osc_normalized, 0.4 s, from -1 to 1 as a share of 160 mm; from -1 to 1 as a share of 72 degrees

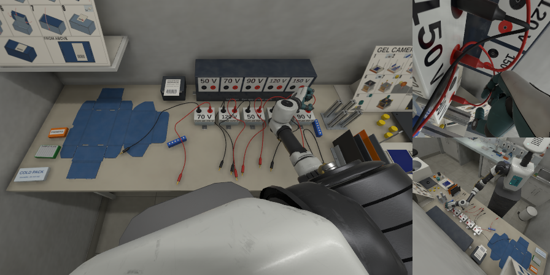R 381 -652 114, -31 -89 -33, 94 -34 4, 9, tips 17 30 106, 18 64 108, 7 43 73, -10 40 64, -21 40 57. Base. Head -20 60. Camera 54 -27 714, 46 -17 -87, -34 -94 0

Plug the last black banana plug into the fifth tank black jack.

[-0.049, 0.024, 0.023, 0.054, 0.048, 0.014, 0.44, -0.010, -0.092, 0.028, -0.014, 0.104, 0.035, 0.000, 0.000, 0.000, 0.000, -0.002, 0.007, -0.003, -0.001, 0.007, 0.000, 0.000, 0.000, 0.000, 0.000]
